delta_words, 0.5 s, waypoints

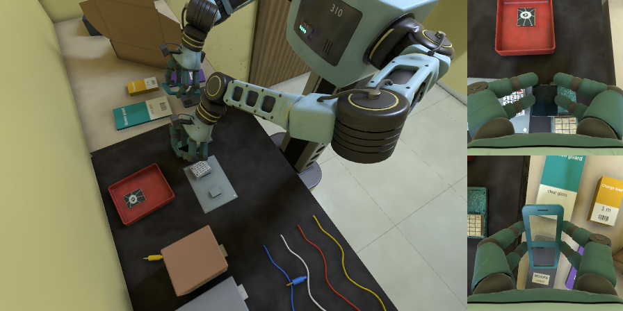R -152 521 539, -38 88 -28, -59 0 81, 46, tips 19 -33 130, 19 29 131, -19 28 131, -19 -33 131. L -127 550 318, -55 77 -33, -52 0 86, 18, tips 19 18 107, 19 -16 107, -19 -22 110, -19 22 110. Base. Camera 597, 4 87 49, 100 -4 0

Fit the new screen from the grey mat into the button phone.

R right 0 tipaway 0 close 15t500530491i500454474m500455474r500546480 L left 17 down 16 away 31 ccw 2 open 1t500500500i500501500m500505497r500495497 B500500500
